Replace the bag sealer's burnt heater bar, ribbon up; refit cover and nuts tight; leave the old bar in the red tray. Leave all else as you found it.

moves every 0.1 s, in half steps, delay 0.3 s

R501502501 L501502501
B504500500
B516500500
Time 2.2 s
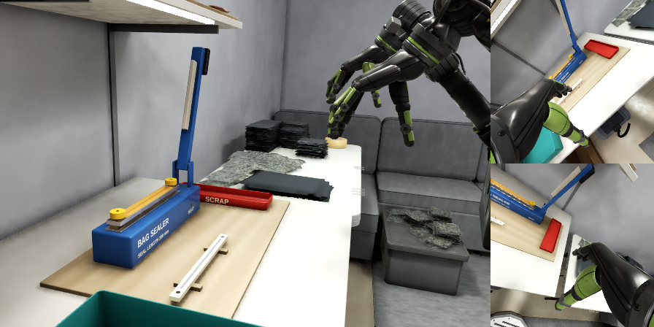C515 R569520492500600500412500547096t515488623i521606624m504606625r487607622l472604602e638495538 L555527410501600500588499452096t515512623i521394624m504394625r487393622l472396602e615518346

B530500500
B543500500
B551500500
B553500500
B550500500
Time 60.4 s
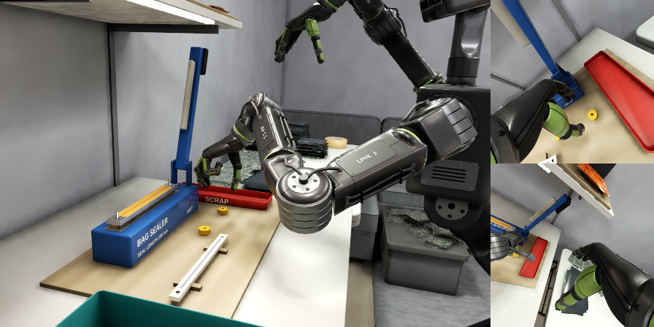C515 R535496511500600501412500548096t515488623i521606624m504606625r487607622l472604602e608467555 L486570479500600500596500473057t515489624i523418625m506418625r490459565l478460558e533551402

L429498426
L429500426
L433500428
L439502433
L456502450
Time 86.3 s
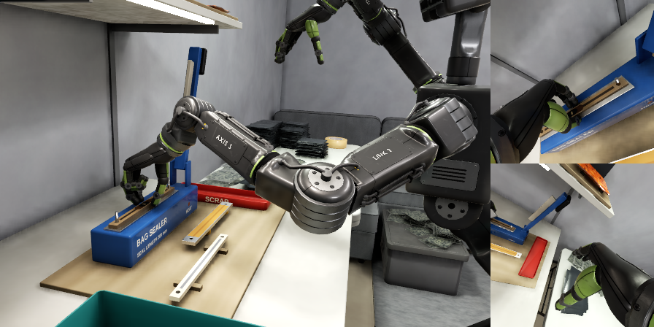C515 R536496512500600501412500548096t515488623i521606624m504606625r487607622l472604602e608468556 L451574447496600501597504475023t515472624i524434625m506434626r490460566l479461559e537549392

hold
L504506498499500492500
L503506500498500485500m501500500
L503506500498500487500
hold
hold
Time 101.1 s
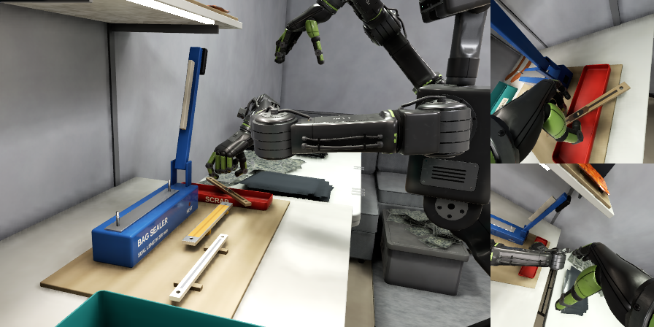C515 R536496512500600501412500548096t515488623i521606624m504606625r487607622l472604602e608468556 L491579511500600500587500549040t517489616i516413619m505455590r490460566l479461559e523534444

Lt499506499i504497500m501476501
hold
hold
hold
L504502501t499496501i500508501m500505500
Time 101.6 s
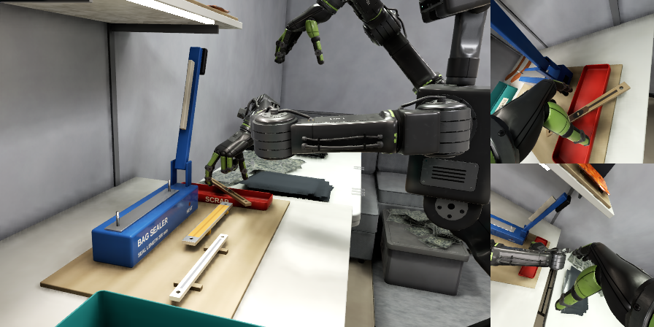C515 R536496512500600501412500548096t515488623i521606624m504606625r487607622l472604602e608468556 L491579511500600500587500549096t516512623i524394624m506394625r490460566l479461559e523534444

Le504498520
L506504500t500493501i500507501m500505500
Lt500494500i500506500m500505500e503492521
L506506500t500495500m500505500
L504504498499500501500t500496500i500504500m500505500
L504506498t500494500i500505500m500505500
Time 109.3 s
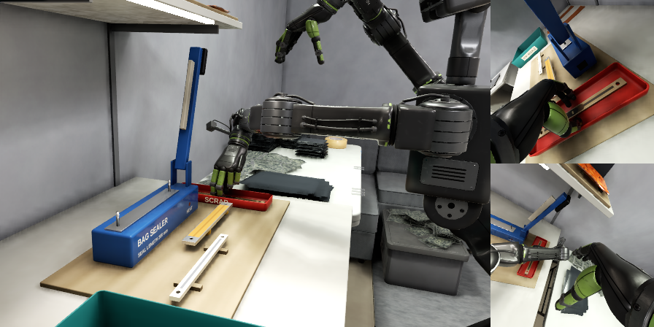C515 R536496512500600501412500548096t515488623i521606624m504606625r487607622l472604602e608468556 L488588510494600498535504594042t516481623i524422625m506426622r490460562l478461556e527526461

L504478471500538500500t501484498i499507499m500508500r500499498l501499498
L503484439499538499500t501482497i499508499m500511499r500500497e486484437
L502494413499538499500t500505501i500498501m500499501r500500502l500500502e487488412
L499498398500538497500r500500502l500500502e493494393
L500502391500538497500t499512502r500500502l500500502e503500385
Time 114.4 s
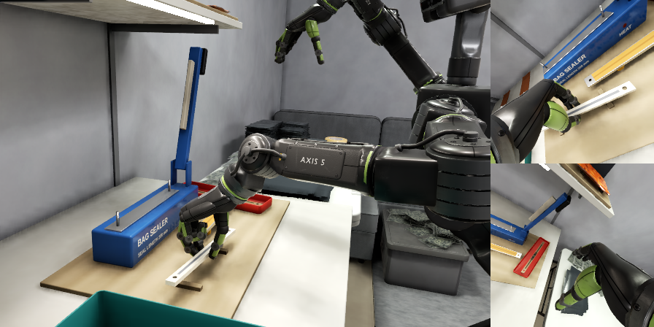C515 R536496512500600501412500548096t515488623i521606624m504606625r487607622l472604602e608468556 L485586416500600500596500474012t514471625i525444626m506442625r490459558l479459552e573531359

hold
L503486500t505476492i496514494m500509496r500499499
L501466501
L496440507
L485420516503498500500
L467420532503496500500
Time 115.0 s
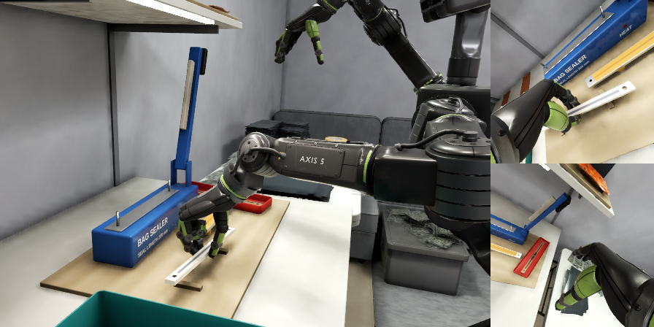C515 R536496512500600501412500548096t515488623i521606624m504606625r487607622l472604602e608468556 L485583415500600500596500474012t515471625i525444626m506442625r490458556l478458551e573531359

L452432546501494501500
L438454558501494501500e395460565
L432474562501494501500e394454575
L429488565501494501500e397456583
L429496565501494501500e405460590
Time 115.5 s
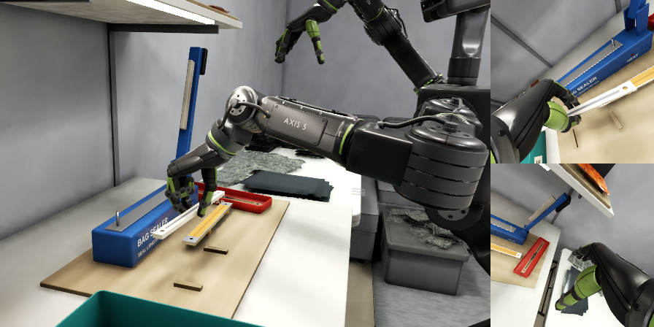C515 R536496512500600501412500548096t515488623i521606624m504606625r487607622l472604602e608468557 L476565424499600502597501477012t515471625i525444626m507442625r490458556l478458551e559526366

L432500562503494503500
L434498559503494503500t506476492i495515494
L454502543
L476502527
L492500512
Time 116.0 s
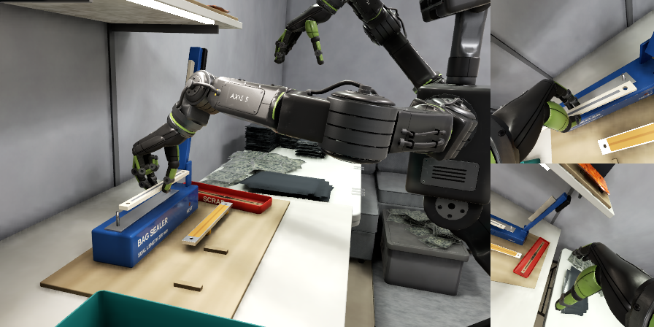C515 R536496512500600501412500548096t515488623i521606624m504606625r487607622l472604602e608468556 L455562441499600503598502483012t515471625i525444626m507442625r490458556l478458551e540517383

L500500503
hold
hold
L506500500500498500500t503476492m499507497
hold
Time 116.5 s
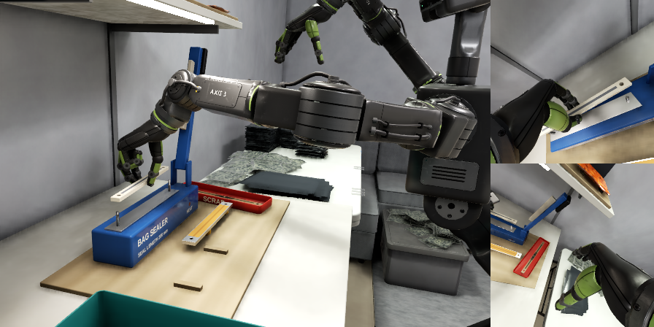C515 R536496512500600501412500548096t515488623i521606624m504606625r487607622l472604602e608468556 L449562447498600504599502484013t517471625i524444626m507443625r490458556l478458551e537516388

hold
hold
hold
L506500500501506501500
L504502501501510501500
L504502498500510500500
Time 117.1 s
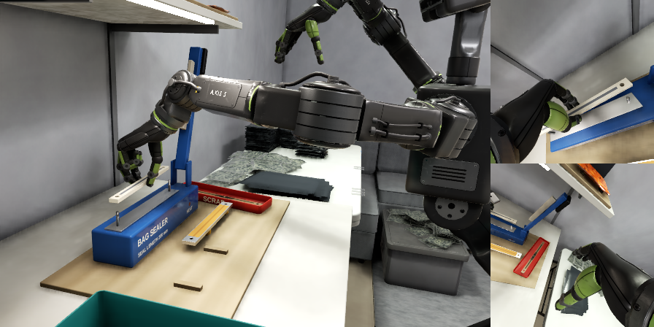C515 R536496512500600501412500548096t515488623i521606624m504606625r487607622l472604602e608468556 L448562447498600504599502484013t516471625i524444626m506443625r490458556l478458551e537516388

L504502498501510499500
hold
L506500500500504500500
hold
hold
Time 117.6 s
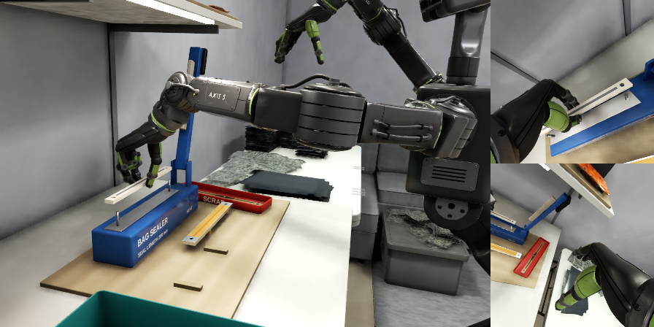C515 R536496512500600501412500548096t515488623i521606624m504606625r487607622l472604602e608468556 L448563447499600505597502476013t516471625i524444626m506443625r490458556l478458551e537517387

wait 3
L511504499500498500500
L515508498
L518512495499498501500
L520512496499496501500
L513510498
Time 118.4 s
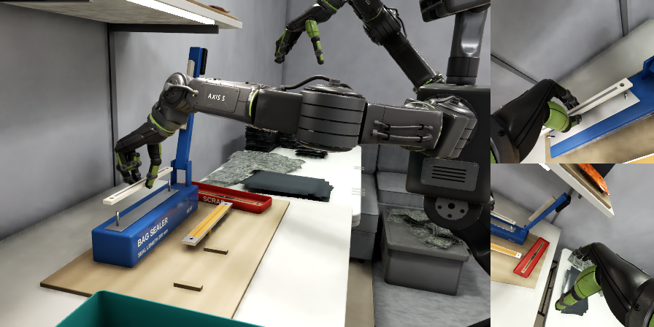C515 R536496512500600501412500548096t515488623i521606624m504606625r487607622l472604602e608468556 L449564447499600505597502476013t516471625i524444626m506443625r490458556l478458551e538518386

L507510501
L503508500
L501508501
L503506503
L503506503
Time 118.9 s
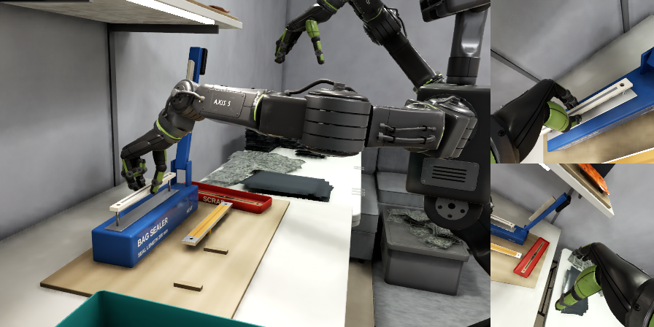C515 R536496512500600501412500548096t515488623i521606624m504606625r487607622l472604602e608468556 L451567446498600504597503478013t516471625i524444626m506443625r490458556l478458551e538519385

L504506501
L508506499t503476492i497516493m500506497
hold
hold
hold
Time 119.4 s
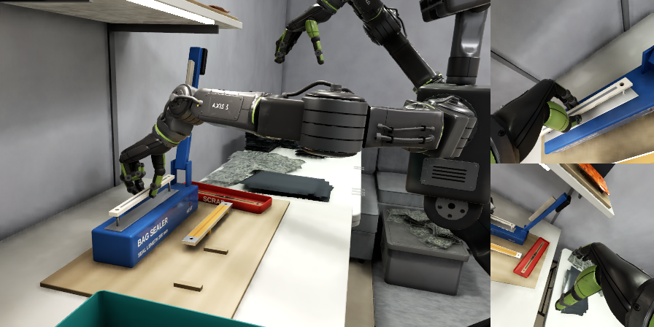C515 R536496512500600501412500548096t515488623i521606624m504606625r487607622l472604602e608468556 L450568446498600505597503478013t516471625i524444626m506443625r490458556l478458551e538519385

L507504498
L508508497500502500500
L507508498
L504506501
L503506503
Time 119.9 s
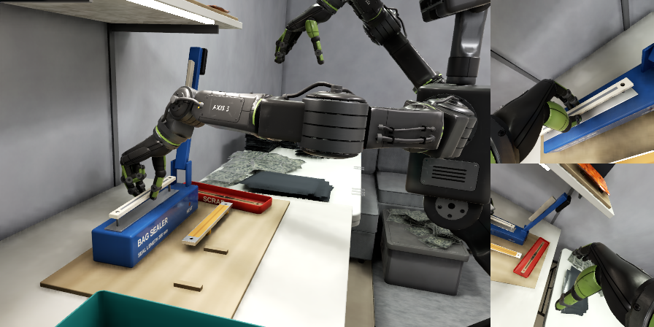C515 R536496512500600501412500548096t515488623i521606624m504606625r487607622l472604602e608468556 L451570446498600505597503477013t516471625i526444626m507443625r490458556l478458551e538520385

L503506503
L504506501
L508506499i495517493m499506498
L508506499
hold
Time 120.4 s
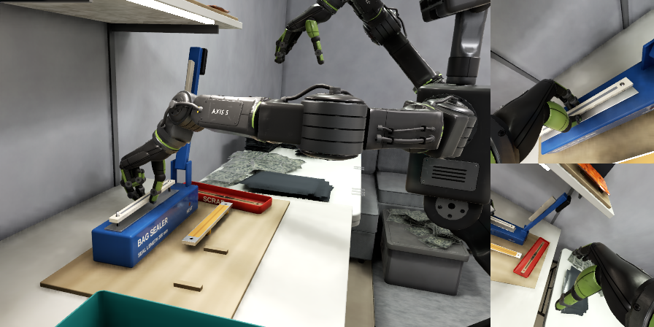C515 R536496512500600501412500548096t515488623i521606624m504606625r487607622l472604602e608468556 L450572446498600505597503477013t516471625i525444626m507443625r490458556l478458551e538520385

hold
hold
L506504500t501487497i497509497m500503499
L506508500t501500500i500501500m500501500
Lt500502500i500498500m500498500
Lt500504500i500496500m500496500
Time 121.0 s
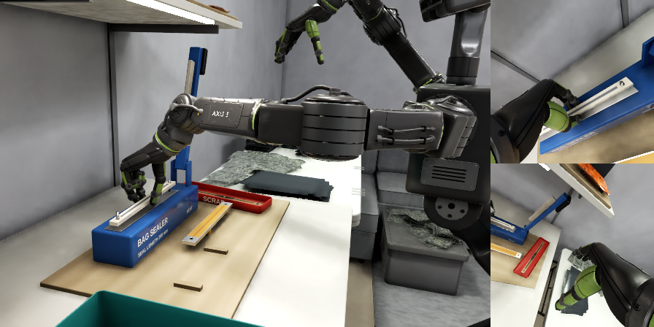C515 R536496512500600501412500548096t515488623i521606624m504606625r487607622l472604602e608468556 L450573446498600505597503477013t516471625i526444626m507442626r490458556l478458551e538521385

L507502501t500509499i500486499m500488499r500501502l500501501
L506500500t500519499i499475499m500474499r500503503l500500503
L506486500t499514500i499479499m499472498r500501506l501502505
L510470501t499507500i498489499m499487499r500501504l500501503
L530462508499500499500m500499501r500500503l501502503e483486525
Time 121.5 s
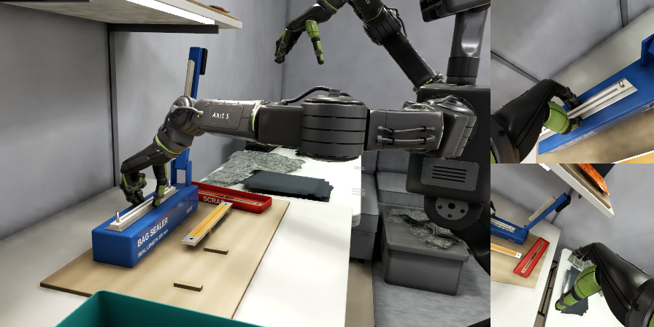C515 R536496512500600501412500548096t515488623i521606624m504606625r487607622l472604602e608468556 L451574446498600505597503477038t516482625i526429626m507428625r490459558l478459552e538521385

L555466516496502499500m500504501r500500502l501501503e491480516
L579480525496504499500r500500502e498488506
L598496534r500500502l500500502
L603510543497502497500m500501500r500500502
L598522549r500500502l500500501
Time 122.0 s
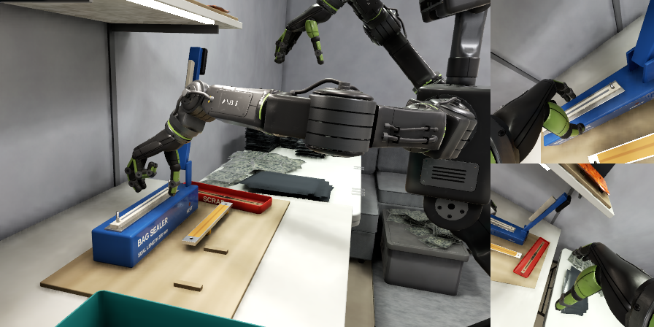C515 R536496512500600501412500548096t515488623i521606624m504606625r487607622l472604602e608468556 L461566449498600503597502475057t515489625i524418625m506417625r490460564l479461558e541518382

L581546545497502497500
L560566535
L535560520498502496500
L515542508
L504522501500500500500
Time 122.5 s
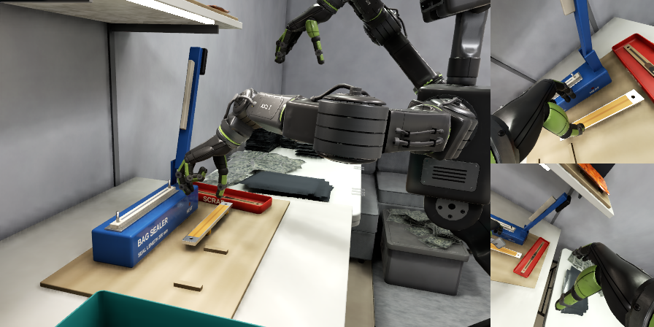C515 R536496512500600501412500548096t515488623i521606624m504606625r487607622l472604602e608468556 L483575460499600500597501474056t515489625i524418625m506418625r490460566l479461559e542521380

L504510498
hold
hold
hold
L501510499t500495500i500505500m500505500
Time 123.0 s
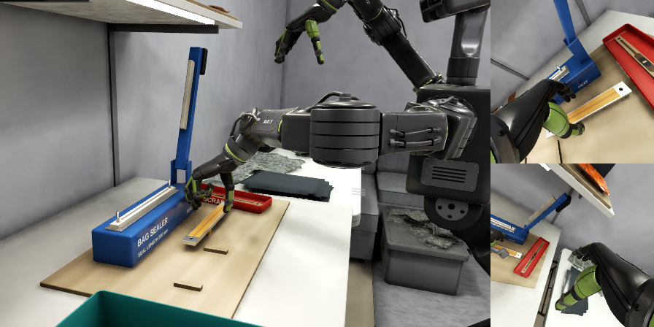C515 R536496512500600501412500548096t515488623i521606624m504606625r487607622l472604602e608468556 L485581461500600500597500474056t515489625i524418625m506418625r490460566l479461559e542522381

L501522499500502500500
L503528497t500495500i500505500m500505500
L503530497t500496500i500505500m500505500e476498530
L504528498t500496500i500505500m500505500e475496531
L504520501t500496500i500505500m500505500e475500531
L504514501t500496500i500504500m500505500e477504525
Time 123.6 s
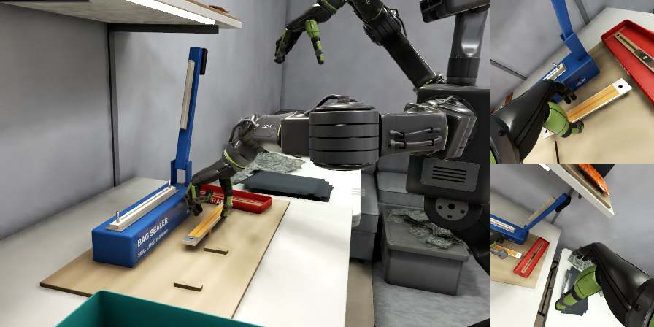C515 R536496512500600501412500548096t515488623i521606624m504606625r487607622l472604602e608468556 L484586461500600500596500473046t515484625i524423625m506423625r490460566l479461559e541523381

L504508498t500495500i500504500m500505500
L504504498t500495500i500504500m500505500
Lt500495500i500504500m500505500
Lt500495500i500504500m500505500
Lt500500499i500504500m501500500
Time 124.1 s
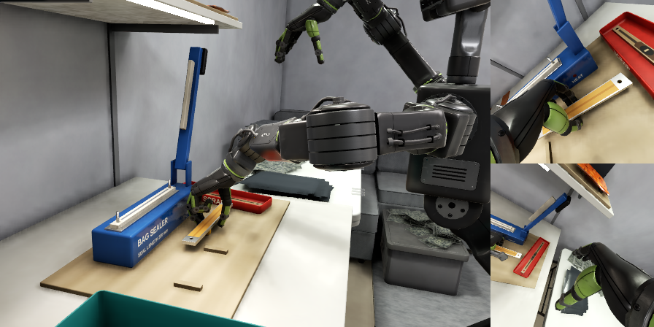C515 R536496512500600501412500548096t515488623i521606624m504606625r487607622l472604602e608467557 L484590461500600500596500473032t515478625i524431625m506431625r490460566l479461559e541523382

Lt500495499i500501500m500502499
Lt501486497i499504499m500506498r500499498l500500498
Lt502478494i499508497m499510496r500500497l501500497
L504496501t502477493i499510497m499511495r500500497
L504488501i499511497m500512495r500500497l501499497
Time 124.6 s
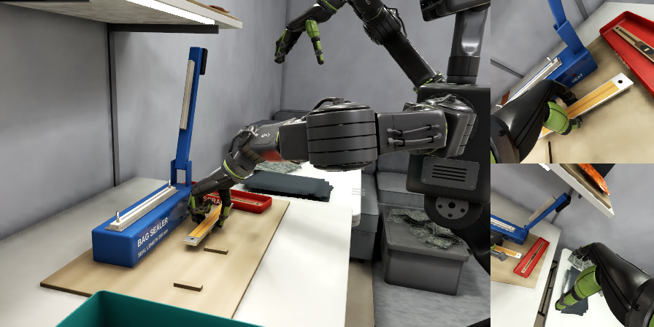C515 R536496512500600501412500548096t515488623i521606624m504606625r487607622l472604602e608467557 L484590461500600500596500473027t515476625i524434626m506434626r490460566l479461559e541523382

L503482500r500500497
L504482498t500492498i499505499m500505499r500500497l500500498
L506482500i499503499m500505499r500500497l500500498
L506486500i499503499l500500498
Lt500495498i500504499m500505498r500499497l500499498
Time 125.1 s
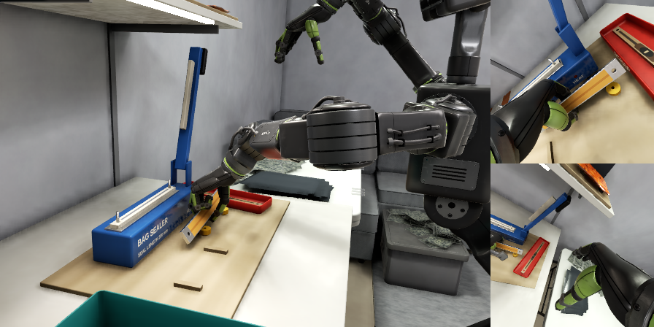C515 R536496512500600501412500548096t515488623i521606624m504606625r487607622l472604602e608467557 L484587461500600500596500473000t517456619i523444623m506444621r490460561l479460555e541523381

L503498500t500494498i500505499m499505498
Lt500493498l500499499
Lm499505498r499499499l500499499
Lt500492497i499504499m500506498
Li499505499r500499499l500499499
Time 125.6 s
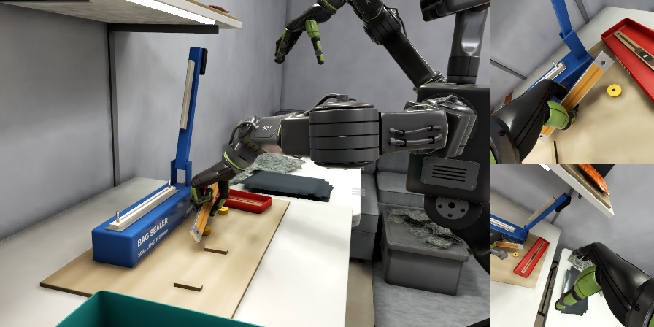C515 R536496512500600501412500548096t515488623i521606624m504606625r487607622l472604602e608467557 L484585461500600500596500473000t516456620i523446623m506447622r490459557l479459552e541522381

Lt500492497m500506498r500498499
L504500498499502499500t500491497i499506498
L506500500497504497500m499506497
L506502500494504495500t500490496
L508502499488506492500t500490496m500506497
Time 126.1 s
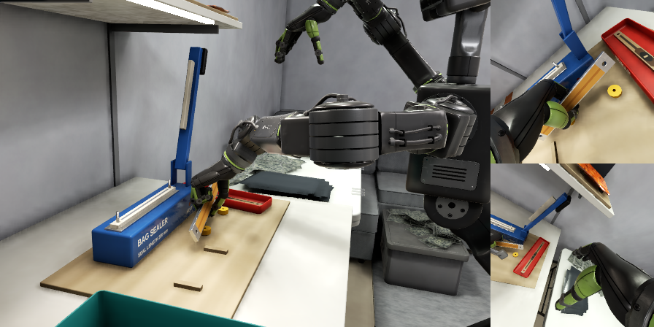C515 R536496512500600501412500548096t515488623i521606624m504606625r487607622l472604602e608467557 L484585461500600500596500473000t516456621i523446624m506448622r490458556l478458551e541522381

L508504499484510488500
L508504499484512485500
L508504499484514485500
L510504501482512487500m499506496
L510504501484510488500
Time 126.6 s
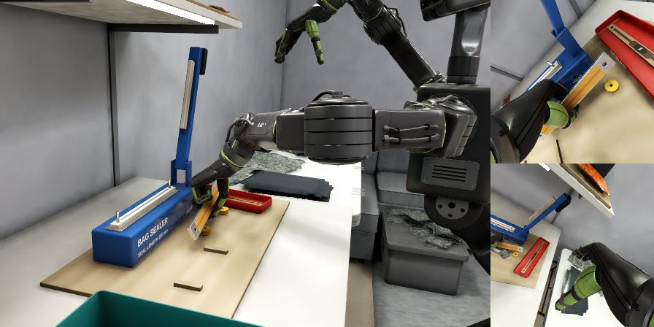C515 R536496512500600501412500548096t515488623i521606624m504606625r487607622l472604602e608467557 L485586460507599492594491468000t516456621i523446623m506449623r490457556l478458551e539521384

L508508499490508491500m499507496
L507510498494504495500
L505514497
L504516498m500506497
L503514500
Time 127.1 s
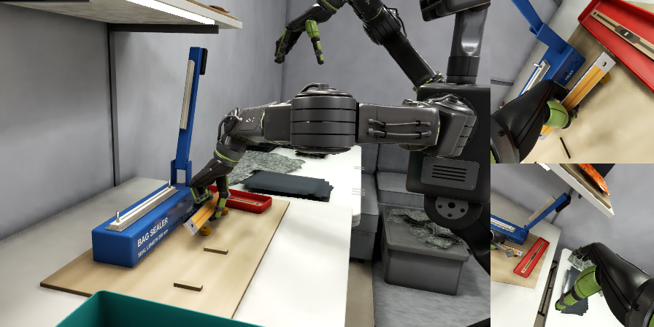C515 R536496512500600501412500548096t515488623i521606624m504606625r487607622l472604602e608467557 L487587460517596476588474460000t516456621i523446623m505449622r490457556l478458551e535519390

L504510501
L504508501
L506506500
L504504498m500507496
Lt499491497
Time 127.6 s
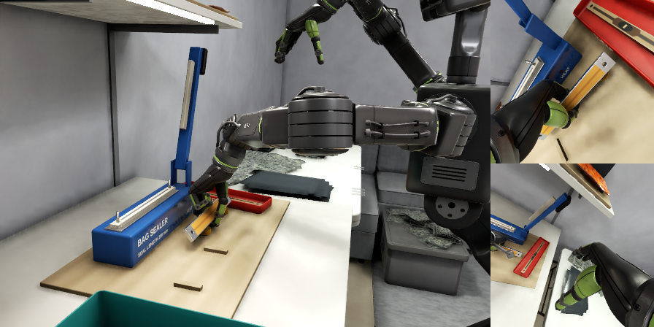C515 R536496512500600501412500548096t515488623i521606624m504606625r487607622l472604602e608467556 L487591460517595476588474461000t516456621i523446623m505449623r490457556l478458551e535521390

hold
Lt499490496
hold
Li500505499m500507496
Lt500492497i500504499m500505497
Lt500497499i500501499m500502499
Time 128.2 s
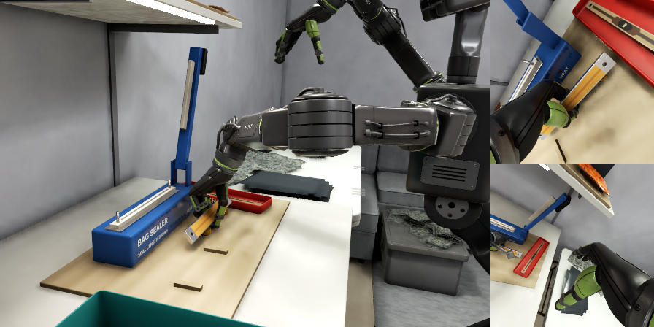C515 R536496512500600501412500548096t515488623i521606624m504606625r487607622l472604602e608467556 L487591460517595476588474461000t516456622i523447623m506450622r490457556l478458551e535521390

Lt500501500i499499500m500499500
Lt500503500i500496500m500497500
L506500500t499505500i500494500m500495500
Lt499513501i501485501m500484501r500502504l500502504
Lt499513502i501482502m500483502l500501503
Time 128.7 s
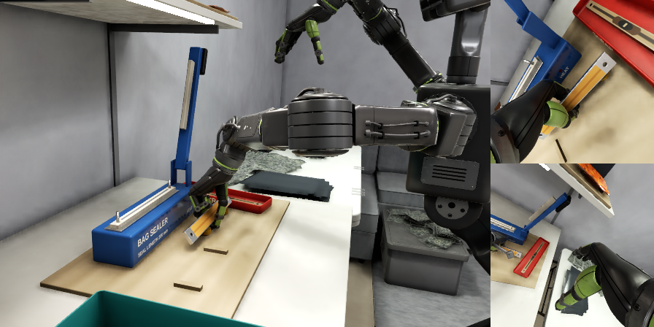C515 R536496512500600501412500548096t515488623i521606624m504606625r487607622l472604602e608467556 L487591460517595476588474461000t516457622i523447623m506448623r490457556l478458551e535521390

Lt500511502i501481503m500489502r500502507l501502506
Li501482503m500497501r500501504l501500503
Li501482503r500500504l500500503
Li501482503r500500502l500500502
Lt500501500i501482503r500500502
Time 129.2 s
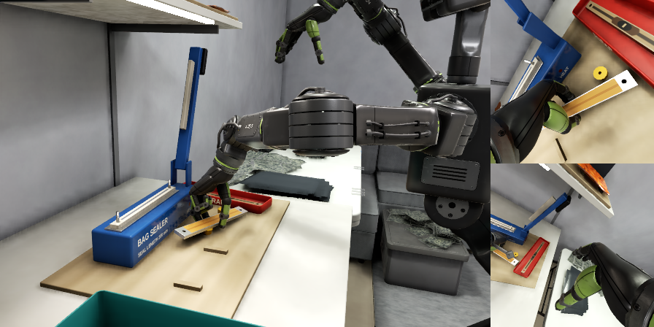C515 R536496512500600501412500548096t515488623i521606624m504606625r487607622l472604602e608467556 L487591460517595476588474461024t515472624i523436623m506431625r490459562l478460556e535521390

L500504500i502481503r500500502
L501504499499500499500i502480503l501500501
L501504499i503481502r500501501
Li503481502l500501501
L501504501i503481502l500501501
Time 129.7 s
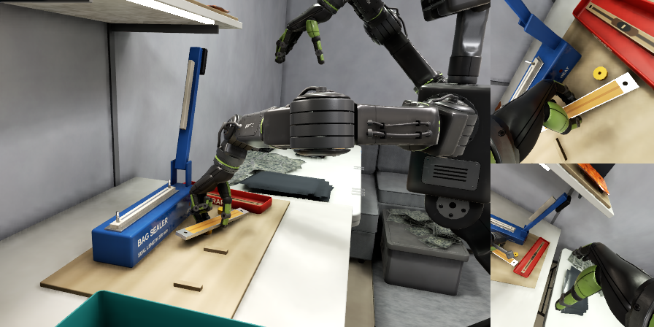C515 R536496512500600501412500548096t515488623i521606624m504606625r487607622l472604602e608468556 L487590460517595476588474460028t515474624i523433624m506431625r490459565l478460558e535520390

Lm500501500
Li502482502
hold
Li502482501
hold
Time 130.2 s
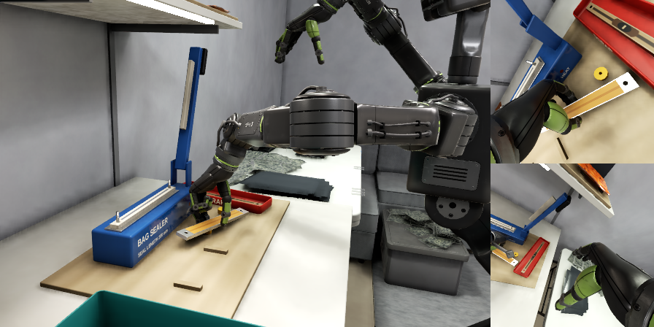C515 R536496512500600501412500548096t515488623i521606624m504606625r487607622l472604602e608468556 L487590460518595476588474460029t515475624i524430625m506431625r490460566l479461560e535520390

Lt500506500i502476499m500494500
L503504500t500511500i502469498m500487500
L504500498i502468497m500489500e485492526
Li502473497m500495500e483496528
L503506500499500501500i501479497
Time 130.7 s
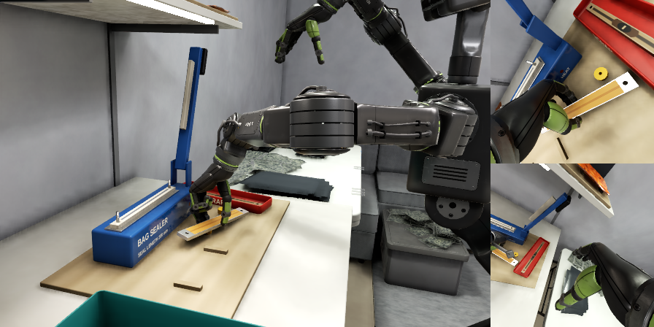C515 R536496512500600501412500548096t515488623i521606624m504606625r487607622l472604602e608468556 L487589460518595476588474460036t515478624i524426625m506428625r490460566l479461560e535520390

L504508498502502504500i501486498m500501500
L506506500506506508500i501489499
L507504501509508511500i501494500
L508502499511508515500i501500501
L511498499512508516500i500509501
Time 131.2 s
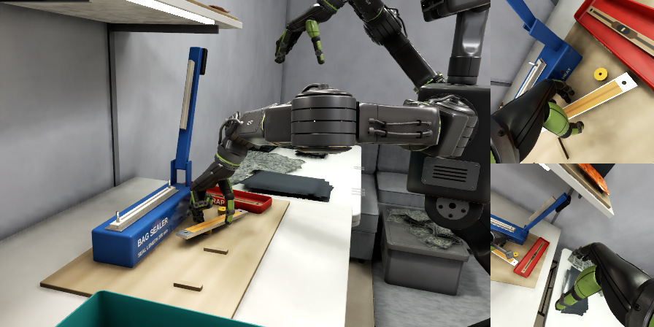C515 R536496512500600501412500548096t515488623i521606624m504606625r487607622l472604602e608468556 L487589460514596477588477459058t515486624i524406624m506420625r490460566l479461560e536520388

L510496501512508516500i499517501
L507498501511508515500i499516501
L507500501509506511500
L506502500506504505500i499505500
hold
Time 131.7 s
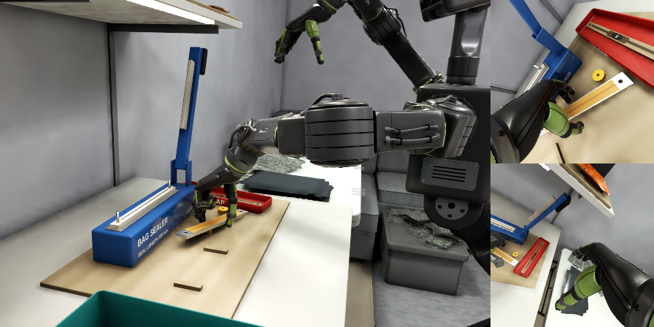C515 R536496512500600501412500548096t515488623i521606624m504606625r487607622l472604602e608468556 L488589460499599488587495450054t515486624i524414625m506421625r490460566l479461560e542523381

Li500501500
hold
Lt500496500i500505500m500505500
Lt500495500
L503504500i500506500m500505500
L501504501t500496500i500506500m500505500
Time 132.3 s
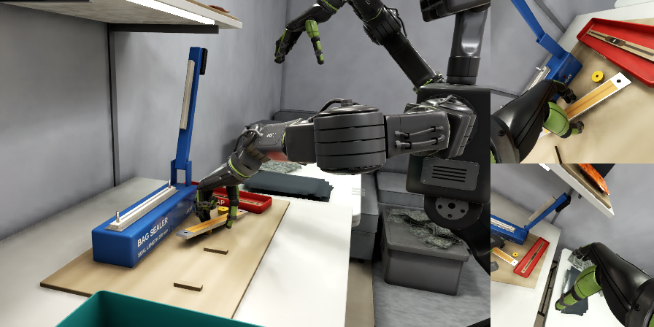C515 R536496512500600501412500548096t515488623i521606624m504606625r487607622l472604602e608468556 L488589461495600491585500448049t515485624i524421626m506421625r490460566l479461560e543524379

L503504503t500496500i500506500m500505500
Lt500496500i500506500m500505500
L504502501t500496500i500506500m500505500
Lt500496500i500506500m500505500
Lt500496500i500501500m500505500
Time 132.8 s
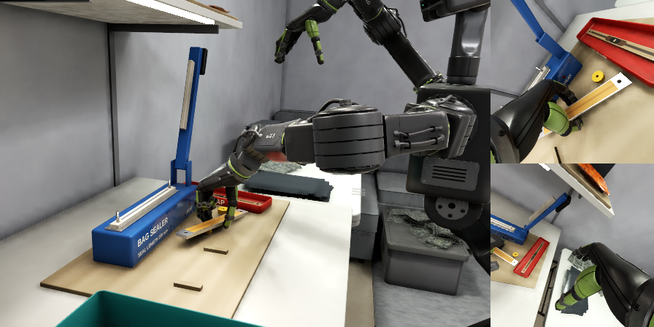C515 R536496512500600501412500548096t515488623i521606624m504606625r487607622l472604602e608468556 L488590461495600491585500448033t515479624i524431626m506430625r490460566l479461560e543524380

Lt500501500m500503500
Lt500491498i499506498m500503498r500500499l500500499
Lt501483496i499511497m500507497r500500497l501500497
Lt502477493i499512496m500509496
L503498500r500500497l501499497
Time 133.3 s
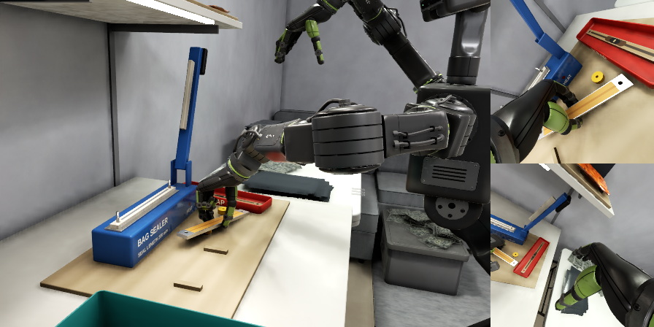C515 R536496512500600501412500548096t515488623i521606624m504606625r487607622l472604602e608468556 L488590461495600491585500448028t515477625i524434626m506435626r490460566l479461560e542524380

L503494500i498512496m499510496r500500497l501499497
L504486501t502478494r500500497
L506480500r500500497l500500498
L506478500
L504478498i498512497r500499497l500500498
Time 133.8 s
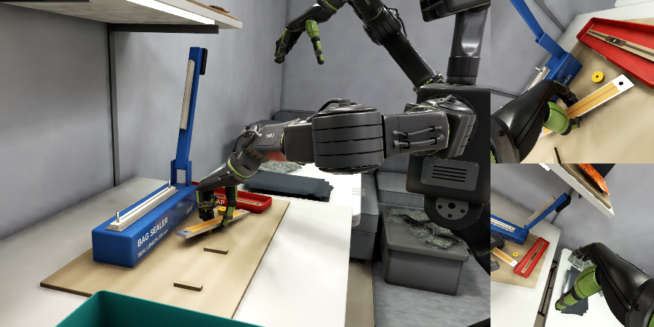C515 R536496512500600501412500548096t515488623i521606624m504606625r487607622l472604602e608468556 L488589461495600491585499448025t515475624i524436625m506435625r490460561l479460555e543524380

L503486500
L503494500
Lr500499499l500499499
L504498498
hold
